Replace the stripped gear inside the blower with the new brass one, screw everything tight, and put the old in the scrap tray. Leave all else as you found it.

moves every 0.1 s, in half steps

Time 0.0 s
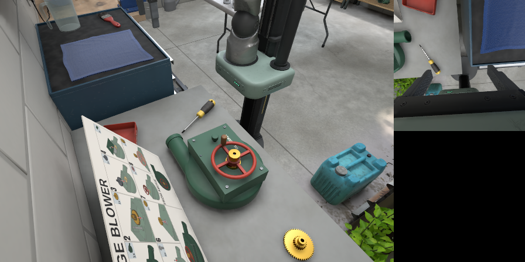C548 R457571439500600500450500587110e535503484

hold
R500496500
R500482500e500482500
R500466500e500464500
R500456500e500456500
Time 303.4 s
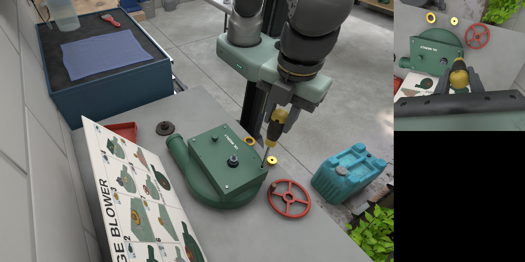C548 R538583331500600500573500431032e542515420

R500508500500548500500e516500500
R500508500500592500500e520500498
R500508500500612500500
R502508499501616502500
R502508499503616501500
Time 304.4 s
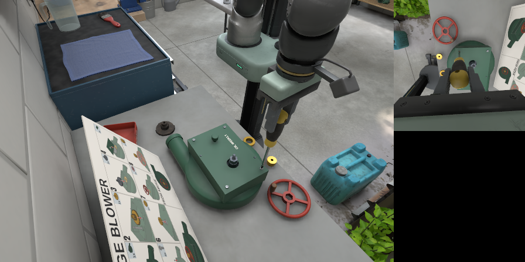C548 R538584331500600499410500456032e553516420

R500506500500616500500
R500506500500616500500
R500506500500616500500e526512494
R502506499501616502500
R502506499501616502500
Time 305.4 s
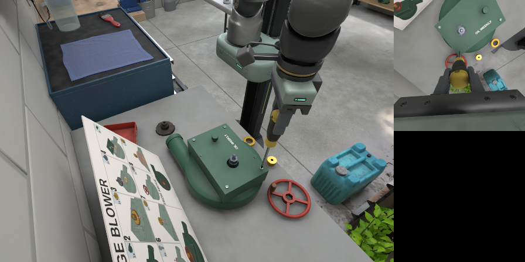C548 R538584331500600500519500598032e563522417

R500506500500616500500
R500506500500608500500
R502506499500566500500e516514495
R502506499501522502500
R502506499501504502500
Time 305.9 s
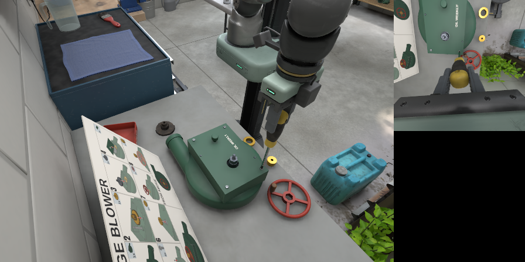C548 R538584331500600500580500560032e567524416

hold
hold
R500502500
R500498500
R500494500
R500492500500492500500
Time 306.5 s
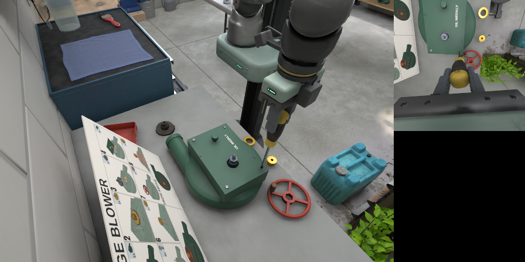C548 R538583331500600501580500560032e567525416

R500494500500450500500
R500496500500408500500
R500498500500390500500
R500500500500386500500
R500500500500386500500e487488505
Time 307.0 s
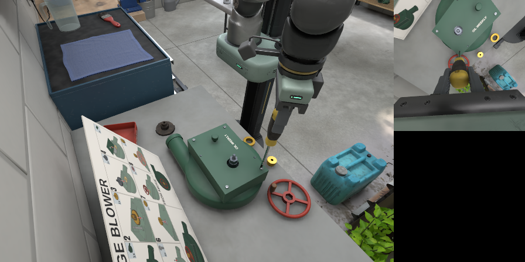C548 R538583330499600500512500599032e563521417

R500500500500386500500
R500500500502386499500
R500498500502386499500
R500500500500384500500e486490504
R501500502499384498500
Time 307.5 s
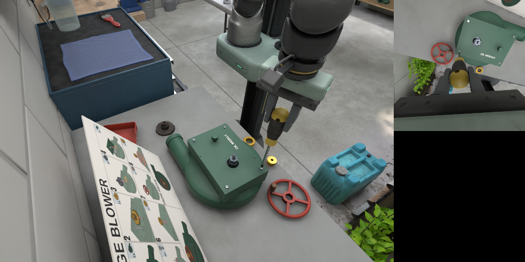C548 R538583330500600500416500554032e558518419

R500500500500386500500
R500500500500386500500
R502500499500386500500
R500500500500386500500e485496502
R500498500500386500500
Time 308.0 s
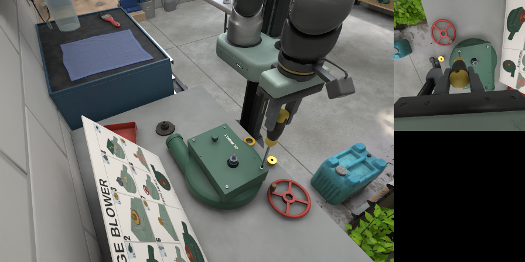C548 R538583330500600500414500449032e553516419

R500498500500386500500
R498500501500386500500
R500500500500386500500
R500500500500386500500e485498502
R500500500499386498500
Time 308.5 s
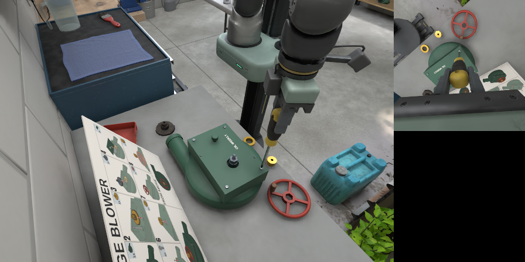C548 R538583330500600500507500400032e547515420

R501500502499386498500
R500500500500394500500
R500504500500434500500
R500508500500478500500
R500506500
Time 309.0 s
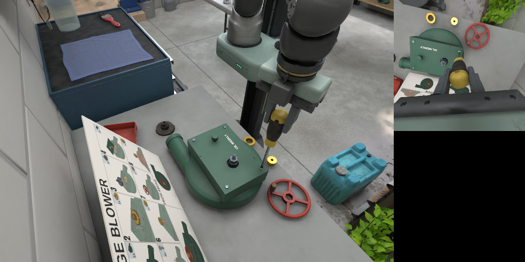C548 R538583331500600500573500431032e543515420

R500506500500508500500
R500508500500550500500
R500508500500594500500e522502498
R502506499500612500500e528504497
R502506499501616502500
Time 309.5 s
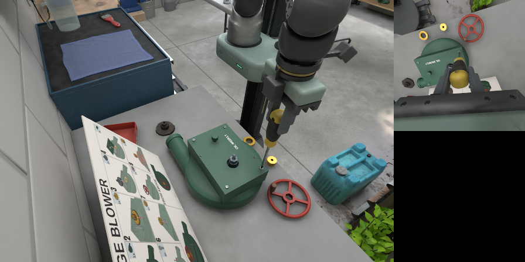C548 R538584331501600500522500402032e546515420

R500506500500616500500
R500506500500616500500
R499506498502616499500
R501506497502616499500
R502506499500616500500e526506494
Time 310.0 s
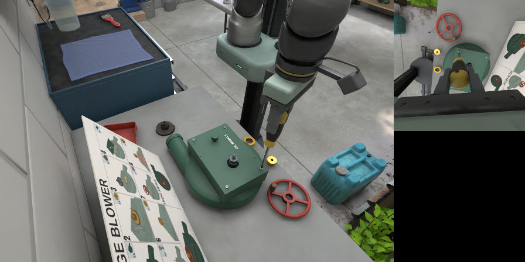C548 R538584330501600500423500437032e551516420

R503506501501616502500
R502506499500618500500
R500506500500618500500
R500506500500616500500e525512495
R502506499500616500500
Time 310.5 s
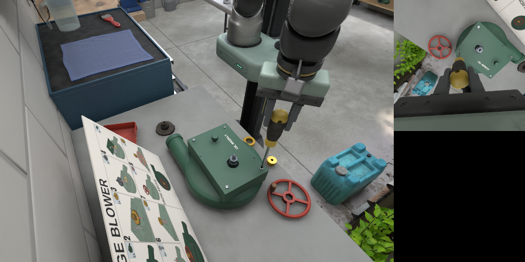C548 R538584331500600499409500541032e558518419

R502506499500616500500
R500506500500616500500
R500506500500616500500
R500506500500616500500e523516491
R501506497500616500500
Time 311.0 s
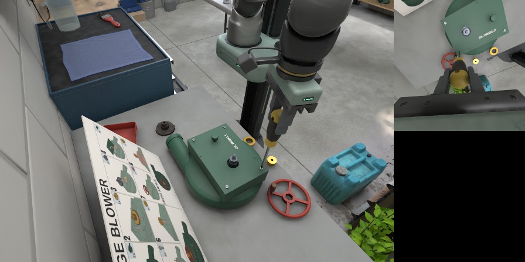C548 R538584331500600500496500600032e563521418

R502506499500618500500
R500506500500618500500
R502506499500608500500
R501506497501566502500e515514494
R502506499501522502500
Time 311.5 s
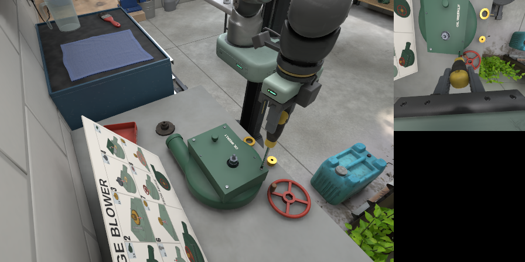C548 R538584331500600500579500561032e566524416

hold
R500506500500502500500
hold
hold
R499502498
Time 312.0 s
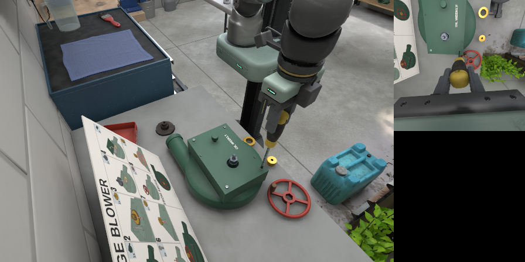C548 R538584331500600500580500560032e567524416

R499498498
R500494500
R500492500500492500500
R500494500500450500500
R500498500500408500500
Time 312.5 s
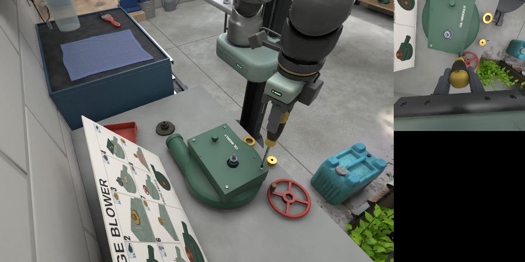C548 R538583330500600501562500579032e566524416

R500498500500390500500
R500498500500386500500e489490504
R500498500499384498500
R501500502499386498500
R498500501500386500500
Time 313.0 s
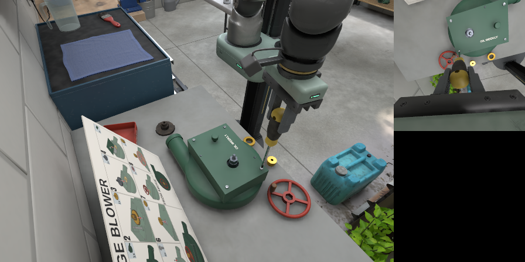C548 R538583331500600500458500591032e561520418

R502500499500386500500
R502498499500386500500e486494504
R500500500500384500500
R500500500500386500500
R498498501500386500500
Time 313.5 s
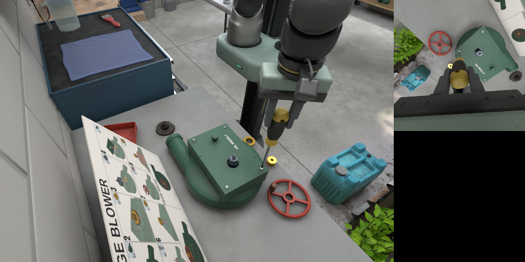C548 R538583330500600500400500502032e556518419

R500500500500386500500
R500502500500386500500e485494502
R500500500500386500500
R500498500500386500500
R500498500500386500500
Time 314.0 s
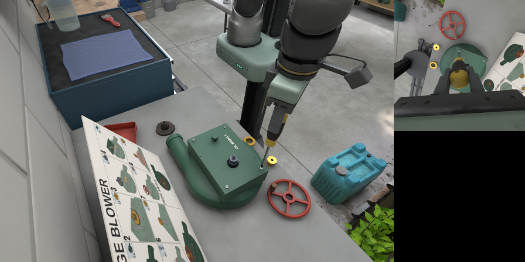C548 R538583330500600500453500412032e550516420

R500500500499384498500
R500500500499384498500e485498502
R500500500500386500500
R503500501498386501500
R500500500500394500500
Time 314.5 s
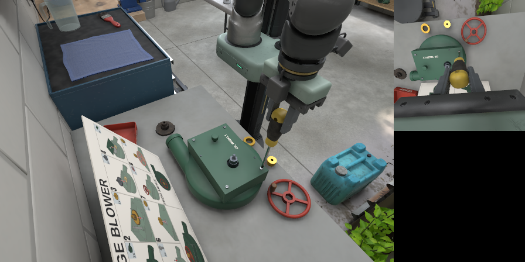C548 R538583331500600500558500419032e545515420

R498504501500434500500
R500508500
R500506500
R500508500500508500500
R500508500500550500500
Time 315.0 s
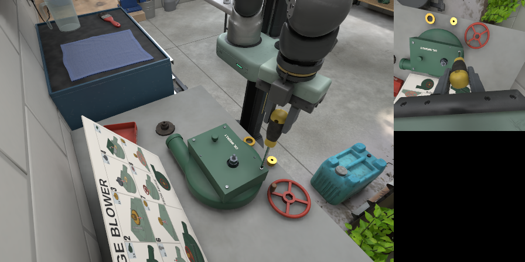C548 R538584331501600500567500426032e543515420

R500508500500594500500
R502506499502612499500
R502506499502616499500e527506495
R502506499500616500500
R502506499501616502500
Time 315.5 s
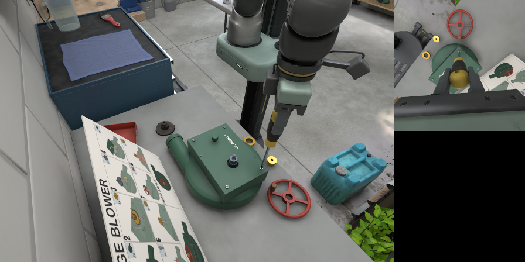C548 R538584331500600499467499405032e549515420

R500506500502616499500
R500506500500616500500
R500506500500616500500
R500506500502616499500e526512494
R500506500502616499500
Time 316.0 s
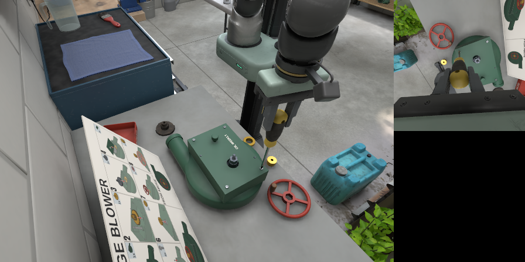C548 R538584331501600499401501487032e554517419

R502506499501616502500
R502506499500616500500
R500506500500616500500
R502506499500616500500
R502506499500618500500e525516492
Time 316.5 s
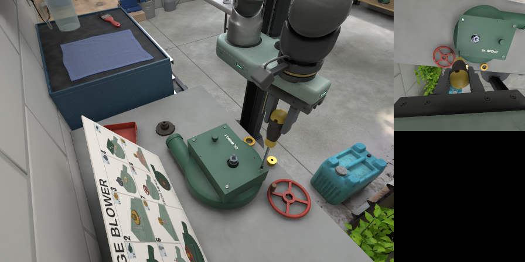C548 R538584331500600500444500583032e560519418

R502506499500618500500
R502506499500616500500
R499506498500616500500
R499506498500616500500
R502506499500616500500e524518493
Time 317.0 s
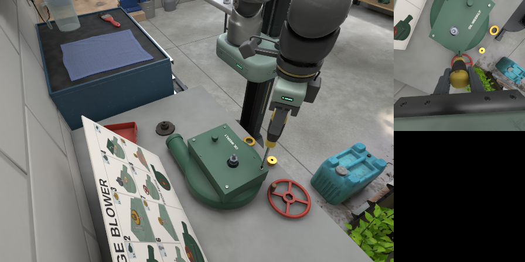C548 R538584331500600500550500587032e564523417

R502506499500608500500
R502506499501568502500
hold
R500506500500504500500
hold
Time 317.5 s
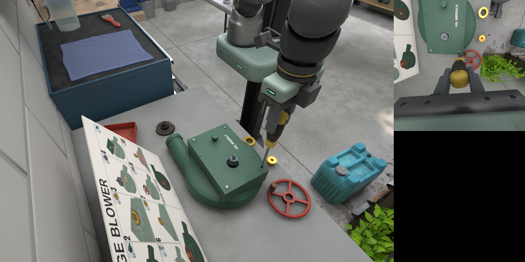C548 R538584331500600500580500560032e567525416

hold
R500502500
R500498500
R500494500
R500492500500492500500
R500494500500452500500
R500498500500408500500
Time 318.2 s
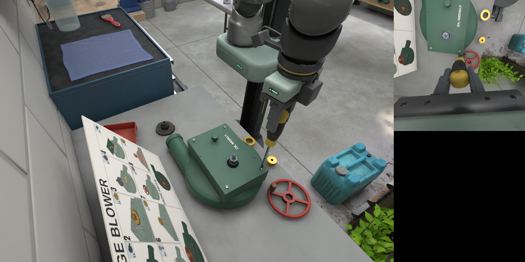C548 R538583331500600500569500572032e566524416

R500498500500388500500
R500498500500386500500e489488504
R500500500500386500500
R502500499500386500500
R500500500500386500500
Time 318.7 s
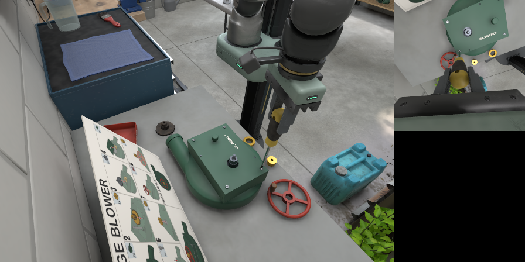C548 R538583331499600500468500595032e562520418

R500500500500386500500
R500498500500386500500e484492505
R500498500500384500500
R500500500500384500500
R500500500500386500500
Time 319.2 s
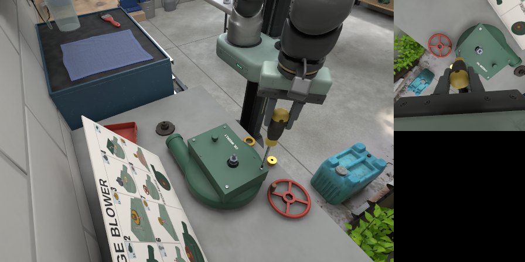C548 R538583331500600500401500513032e556517419

R500500500500386500500e484496500
R500500500500386500500
R500500500500386500500
R500498500500386500500
R500498500500386500500
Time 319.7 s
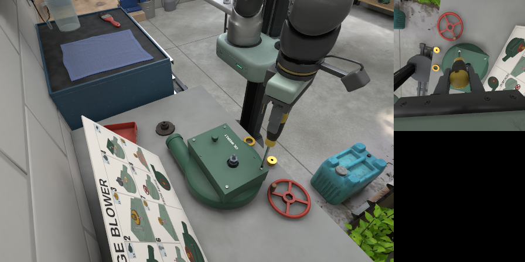C548 R538583330500600500444500417032e551516420

R500500500500386500500e485496502
R500500500500386500500
R501500502500384500500
R498500501500386500500
R500502500500394500500
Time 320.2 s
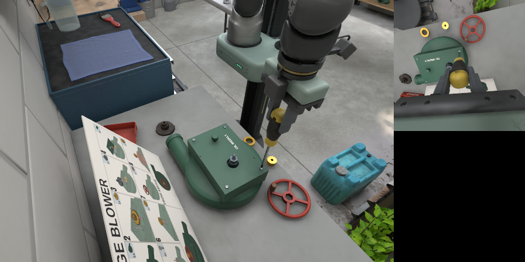C548 R538583331500600500550500413032e545515420

R500504500499434498500
R500506500499478498500
R500506500
R502506499501508502500
R500508500500550500500e517502497
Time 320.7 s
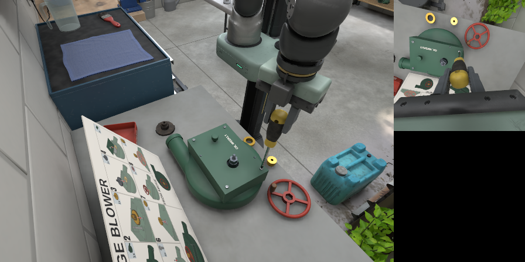C548 R538584331500600500571500430032e543515420

R500508500500594500500
R500506500500612500500
R502506499503616501500
R500506500502616499500
R500506500500616500500
